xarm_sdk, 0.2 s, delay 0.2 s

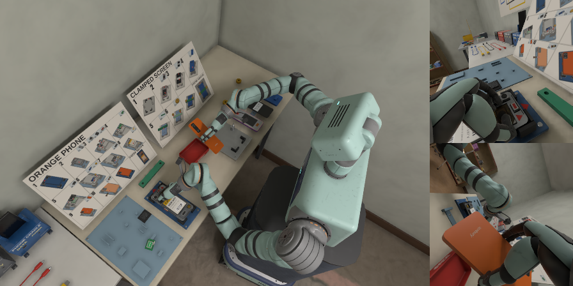R 474 -96 147, 42 34 -84, 9 91 41, 69, tips 13 -1 104, 17 80 105, 4 81 105. L 545 165 35, 53 -9 -84, -17 -99 0, 13, tips 14 -21 90, 14 -57 91, 5 -37 62. Base. Camera 251 484 1105, 16 -50 -85, -91 -41 7
right.set_servo_cartesian([473.5, -96.3, 146.7, 154.2, 20.6, 164.6])
right.set_gripper_position(726)
right.move_thumb(13.1, -1.0, 104.4)
right.move_index(17.4, 80.1, 105.5)
right.move_middle(3.9, 80.9, 105.1)
left.set_servo_cartesian([545.4, 165.3, 35.1, -179.9, -32.4, -9.9])
left.set_gripper_position(139)
left.move_thumb(14.0, -21.3, 89.8)
left.move_index(14.2, -57.5, 91.0)
left.move_middle(5.2, -36.8, 62.0)
base.move(0.0, 0.0, 0.0)

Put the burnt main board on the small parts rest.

right.set_servo_cartesian([472.9, -96.4, 147.0, 154.2, 20.6, 164.6])
right.set_gripper_position(569)
right.move_thumb(14.0, 20.2, 104.4)
right.move_index(17.4, 63.3, 106.2)
right.move_middle(4.2, 73.9, 104.8)
left.set_servo_cartesian([546.8, 165.5, 25.9, -179.9, -32.2, -9.9])
left.set_gripper_position(147)
left.move_thumb(14.0, -20.6, 90.8)
left.move_index(14.3, -58.3, 91.7)
left.move_middle(5.2, -36.8, 62.8)
base.move(0.0, 0.1, 0.0)
